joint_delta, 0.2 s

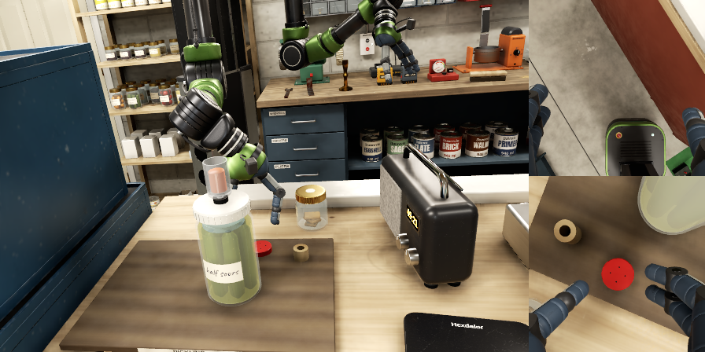R joints 47 4 92 43 -92 71, 456 -493 973, 26 -16 -95, -51 -86 0, 55, tips 0 -37 145, 12 36 147, -12 36 147. L joints 7 -7 130 46 -105 89, 461 180 1132, 39 -3 -92, -9 -100 0, 126, tips 0 75 145, 12 -74 147, -12 -74 147. Torso joints 816. Base. Camera 948 -1011 1367, -61 69 -39, 77 63 -10

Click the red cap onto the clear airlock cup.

R486555419479471543494t500503500i500497500m500497500 L499501499500500500500 B500500500
